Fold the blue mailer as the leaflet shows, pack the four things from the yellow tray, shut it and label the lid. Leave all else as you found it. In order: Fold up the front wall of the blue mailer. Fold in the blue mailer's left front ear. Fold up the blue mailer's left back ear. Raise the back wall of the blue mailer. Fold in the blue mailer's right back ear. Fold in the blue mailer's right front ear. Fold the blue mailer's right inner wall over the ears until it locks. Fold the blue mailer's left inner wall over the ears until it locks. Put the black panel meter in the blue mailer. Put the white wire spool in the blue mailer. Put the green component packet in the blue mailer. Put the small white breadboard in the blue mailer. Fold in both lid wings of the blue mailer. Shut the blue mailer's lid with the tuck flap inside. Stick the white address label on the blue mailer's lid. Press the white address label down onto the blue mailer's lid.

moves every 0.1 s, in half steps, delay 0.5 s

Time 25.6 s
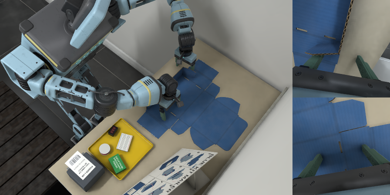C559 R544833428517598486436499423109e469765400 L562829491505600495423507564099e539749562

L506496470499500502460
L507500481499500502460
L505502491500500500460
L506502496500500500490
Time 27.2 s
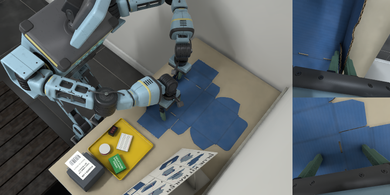C559 R544833428517598486436500423109e469765400 L553827478501600500423500564028e543748550

L517446500e494474506
L525438500500496500500
L549446504499472502500
L576462507499446502460
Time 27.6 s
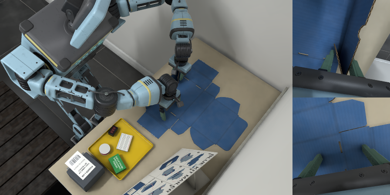C559 R544833428517598486436500423109e469765400 L553826478500600500423500564051e543747551

L588484509502434501460
L588500507502432501460
L587510505500432500500e508496471
L589516505500432500500
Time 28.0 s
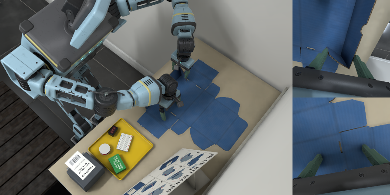C559 R544833428517598486436500423109e469765400 L557814478501600499421501561070e542742552

L590516503501432498460
L589518505501432498460
L586522502499432497461
L581528498498434499500
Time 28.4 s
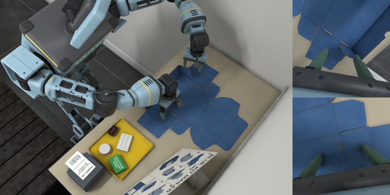C559 R544833428517598486436500423109e469765400 L576811480499600500401499510068e543742548

L568540492500444500500e510524434
L556552484501454498500
L546562478501460498500
L536566476500466500500
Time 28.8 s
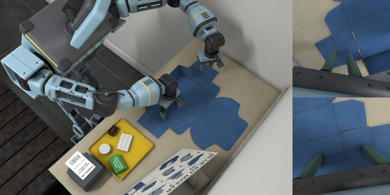C559 R544833428517598486436500423109e469765400 L593813481500600500406500466017e546745538

L523542483501480498500
L511518493501494498500
hold
hold
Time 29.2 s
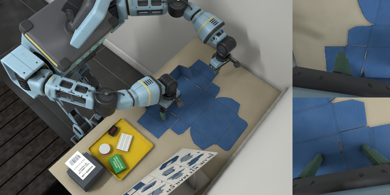C559 R544833428517598486436500423109e469765400 L606822479500600500427500432000e547752523

hold
hold
L504506499
L507508498
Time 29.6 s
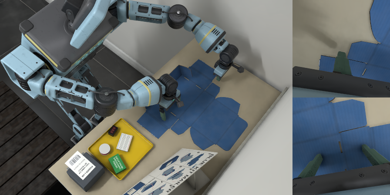C559 R544833428517598486436500423109e469765400 L609828476500600500436500423000e547756518

hold
hold
L504504499
hold
L504506499
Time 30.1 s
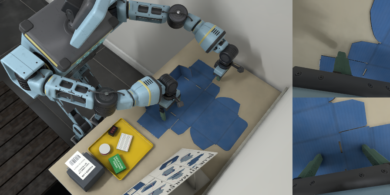C559 R544833428517598486436500423109e469765400 L609829476500600500436500423000e547757517

L503516492
L501526485
L502528488
L504524495
L504520499
L504516499
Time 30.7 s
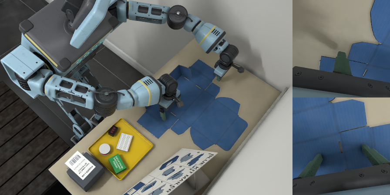C559 R544833428517598486436500423109e469765400 L609831475500600500436500423000e547758516

hold
hold
R495544502 L500508494
L496508488
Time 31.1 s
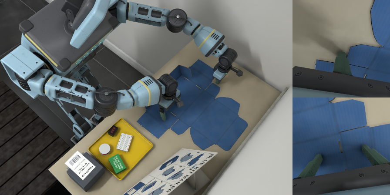C559 R544833428517598486436500423109e469765400 L609834474500600500436500423000e547760514

L493508485
L493508485
L496508488
hold
hold
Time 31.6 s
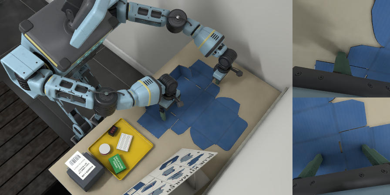C559 R544833428517597485436500423109e469765400 L609834474501600500436501423000e547760514

L499500491
L497494490
R495546502 L497486490
L496480488
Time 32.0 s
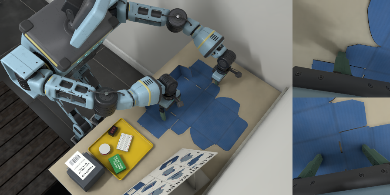C559 R544833428517597485436500423109e469765400 L608834473501600501436501423000e547760514

L494476485e501478503
L493474485e501472503
L489474482e500476506
L488474479
L486478474
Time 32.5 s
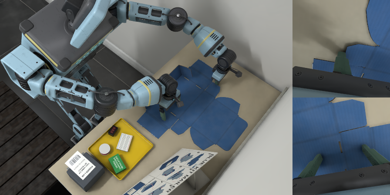C559 R544833428517598485436500423109e469765400 L608832472501600501436501423000e547758516

L481482470
L476490464
L474496459
L471500456
